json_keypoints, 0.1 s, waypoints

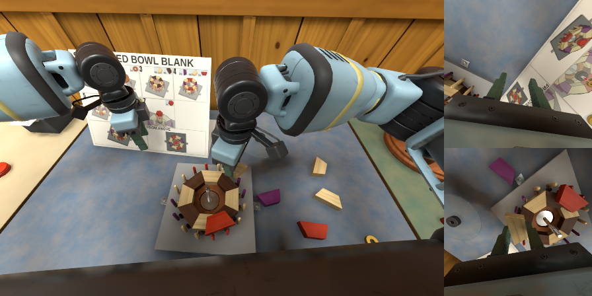R 409 -46 116, 0 -1 -100, -87 50 0, 33. L 526 205 102, 0 1 -100, 98 19 0, 47. Base. Head -4 53. Camera 206 -5 457, 60 -4 -80, -7 -100 0
{"right": {"points": [409.1, -44.6, 236.1, 431.6, -58.8, 116.1, 385.6, -32.4, 116.1]}, "left": {"points": [526.0, 203.4, 221.6, 558.9, 211.0, 101.6, 493.1, 198.3, 101.5]}, "base": [0.0, 0.0, 0.000], "head": [-0.070, 0.920]}

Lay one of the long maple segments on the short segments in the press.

{"right": {"points": [412.8, -17.2, 232.1, 421.2, -22.8, 112.1, 403.9, -12.8, 112.1]}, "left": {"points": [525.8, 203.6, 220.7, 559.0, 211.1, 100.8, 493.2, 198.3, 100.5]}, "base": [-0.3, 0.1, 0.000], "head": [-0.067, 0.919]}
